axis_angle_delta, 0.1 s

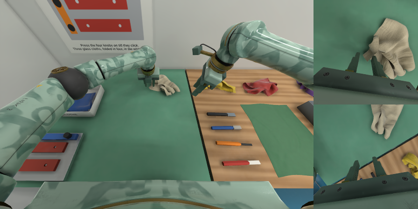R 478 -169 963, 9 25 -96, 94 -34 0, 40. L 632 41 842, 21 0 -98, 0 -100 0, 35. Base. Head 0 55. Camera 168 0 1291, 57 0 -82, 0 -100 0

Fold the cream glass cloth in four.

left position: 0.0 -0.2 0.0; rotation: 0.01 0.07 -1.00 0.5; gripper: 1.6
base: 0.0 0.0 0.0
head: -0.1 0.1
